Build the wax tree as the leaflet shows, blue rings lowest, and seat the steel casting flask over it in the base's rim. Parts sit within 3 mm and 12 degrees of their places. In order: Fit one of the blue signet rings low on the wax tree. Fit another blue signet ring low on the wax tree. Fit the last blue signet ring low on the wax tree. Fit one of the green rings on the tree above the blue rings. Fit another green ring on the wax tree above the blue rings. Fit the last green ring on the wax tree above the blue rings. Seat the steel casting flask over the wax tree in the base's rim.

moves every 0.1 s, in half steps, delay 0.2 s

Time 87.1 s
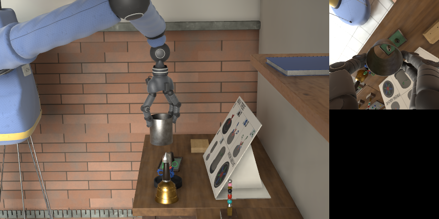C515 R494629702500600500581500559082t500447677i515551678m485551678e471510601

R506496410e459510423
R506496414e459508429
R505494428
R504494448
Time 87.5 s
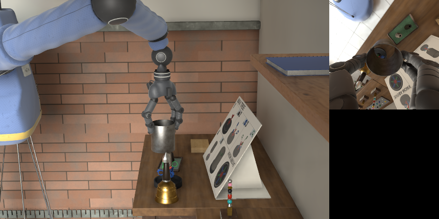C515 R496629681500600501580500559082t500447677i515551678m485551678e462512584

R502496466
R499496484
R498494494
hold
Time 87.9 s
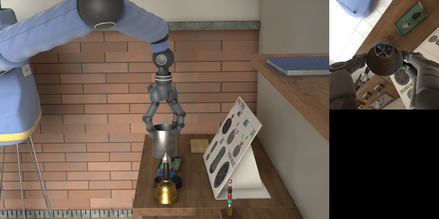C515 R497629669500600500581500559082t500447677i515551678m485551678e456513574

R498494500
hold
hold
hold
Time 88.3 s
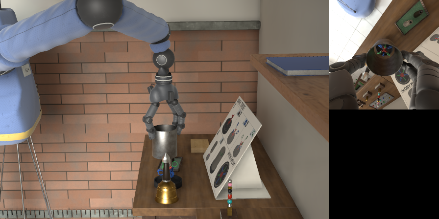C515 R497629667500600500581500559082t500447677i515551678m485551678e455513573

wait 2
R504496494
R513498487
R511506487
R505514492
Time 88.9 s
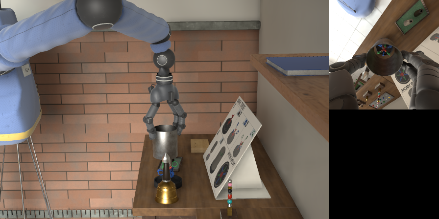C515 R498630666500600500581500559082t500447677i515551678m485551678e455514572

R500520500
R498524502e506514500
R498532502e508516503
R498540502e510524501
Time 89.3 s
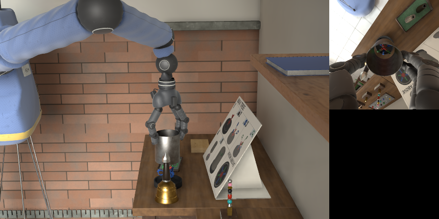C515 R500634665500600500581500559082t500447677i515551678m485551678e456516572

R496546502e512532501
R496546502e512532503
R498540502e510528503
R498532502e506524498
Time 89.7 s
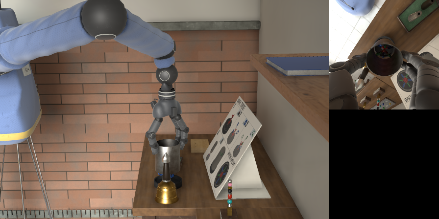C515 R500644665500600500581500559082t500447677i515551678m485551678e458520573

R498522502e504520498
R496514502e504516500
R498510500e502512498
R498510500e502512498
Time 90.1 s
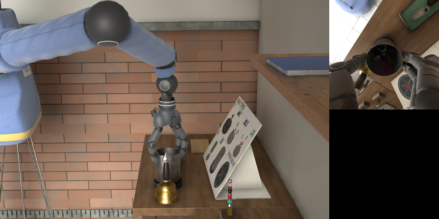C515 R500652665500600500581500559082t500447677i515551678m485551678e460525573

R498508502e502512498
R498504502e502512500
R498500502e500506498
hold
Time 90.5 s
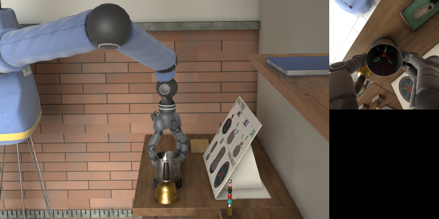C515 R500655665500600500581500559082t500447677i515551678m485551678e461527573

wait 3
R498496502t500511499i500491499m500491499
Rt500501500i500499500m500499500
R496494502t500499500i500501500m500501500
Rt500498500i500503500m500503500
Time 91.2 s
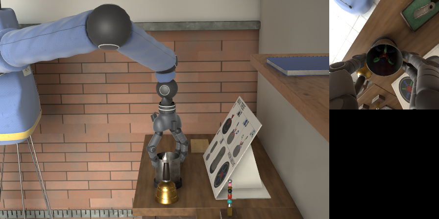C515 R500655665500600500581500559083t500446677i515551678m485552678e461527573

Rt500497500i500504500m500504500
R498494502t500492500i500508500m500508500
R498480502t500492500i500508500m500508500
R500464502t500495500m500505500
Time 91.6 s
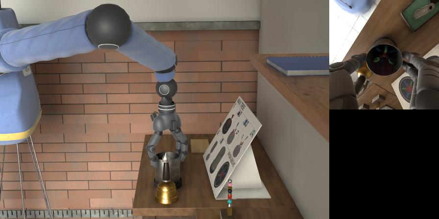C515 R500655665500600500581500559090t500443677i515555678m485555678e461527573

R500446498
R505434492e481468489
R515438479e477470484
R524452468e477482480
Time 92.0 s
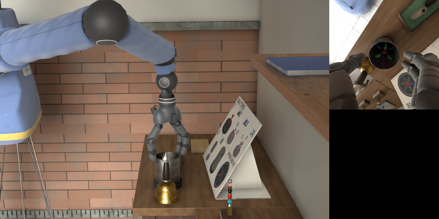C515 R500647664500600500581500559102t500437677i515562678m485562678e459524572

R524468466
R520478473
R511486485
R504490494
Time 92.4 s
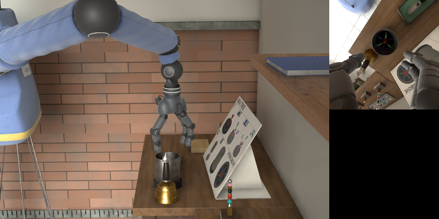C515 R505638657500600500581500559102t500437677i515562678m485562678e454519568

hold
hold
R498498500
hold
hold
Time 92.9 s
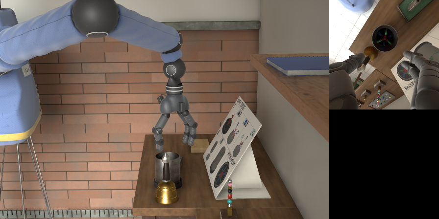C515 R506636656500600500581500559102t500437677i515562678m485562678e453518568

hold
hold
hold
hold
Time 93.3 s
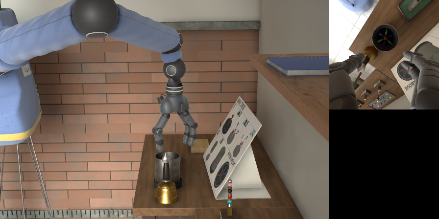C515 R506636655500600500581500559102t500437677i515562678m485562678e453519567

hold
hold
hold
hold
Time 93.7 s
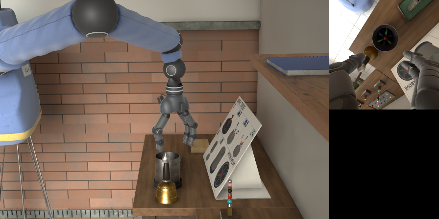C515 R506636655500600500581500559102t500437677i515562678m485562678e453518567

hold
hold
hold
hold
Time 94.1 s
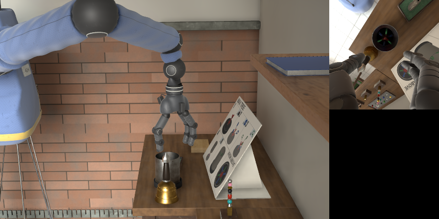C515 R506636655500600500581500559102t500437677i515562678m485562678e453518567

done
